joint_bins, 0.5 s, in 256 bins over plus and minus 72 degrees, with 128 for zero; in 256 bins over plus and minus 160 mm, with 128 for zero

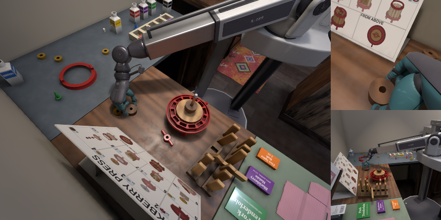R joints 58 72 243 46 -69 -56, 540 -503 19, 7 42 -91, 99 -16 0, 26, tips 15 14 122, 14 75 123, 6 36 87, -9 31 78, -18 32 70. Torso joints 718. Base. Camera 868 -290 641, -53 -9 -85, -33 94 10

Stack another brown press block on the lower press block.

128 128 127 128 128 128 23 130 145 124 131 111 124 128 126 122 128 127 123 130 126 123 128 128 128 128
